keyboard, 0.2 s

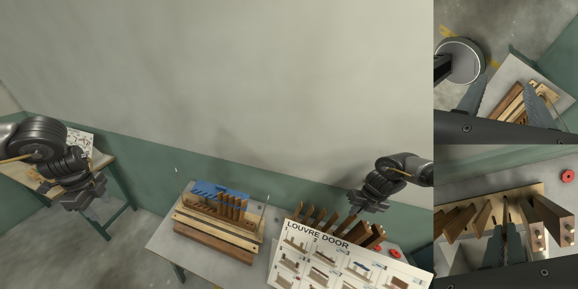R 605 609 355, 0 100 0, 94 0 -34, 6. L -392 453 282, 0 100 0, -2 0 100, 52. Base. Camera 837, 0 56 83, 100 0 0

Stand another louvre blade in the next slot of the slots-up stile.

R> a22 r32 s21 q10 j1 x6
